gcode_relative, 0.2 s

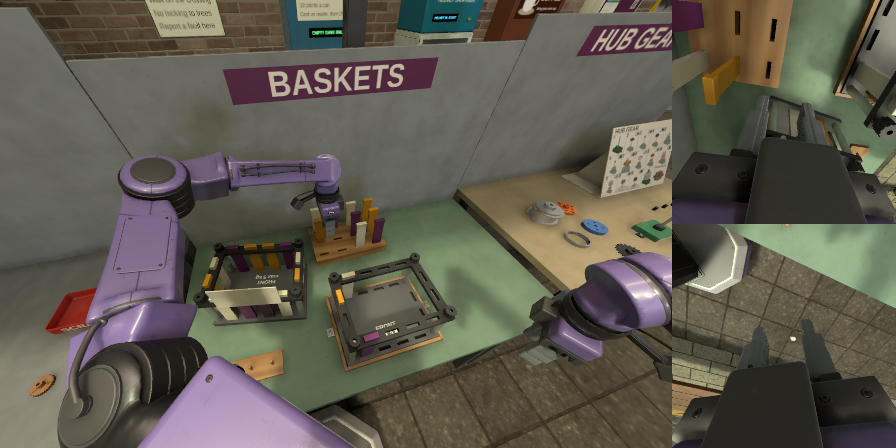R 409 -234 1052, 0 0 -100, 97 -25 0, 38. L 551 277 999, -1 -1 -100, -74 -67 1, 34. Base. Camera 123 36 1510, 63 31 -71, 45 -90 0

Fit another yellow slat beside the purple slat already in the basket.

T2 G91 G1 X27.4 Y32.9 Z-2.7 A0.0 B-0.1 C0.5 S33.9
